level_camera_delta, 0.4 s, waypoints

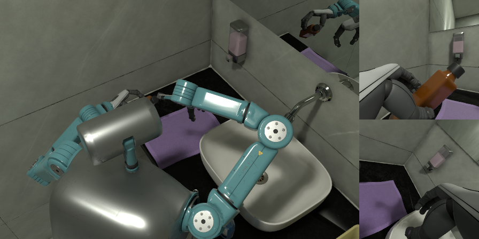R 21 960 881, 0 100 0, 50 0 87, 40, tips 15 20 124, 21 74 125, 4 75 126. L -199 1093 1059, 79 60 14, -14 40 -91, 36, tips 16 -18 125, 20 -69 125, 4 -69 125. Base. Camera 1235, -3 75 66, 100 4 0

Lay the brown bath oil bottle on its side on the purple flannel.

R530516491500502500497t500500500i500498500m500498500 L549500488508520527485t503466489i499521493m500509497 B500500500
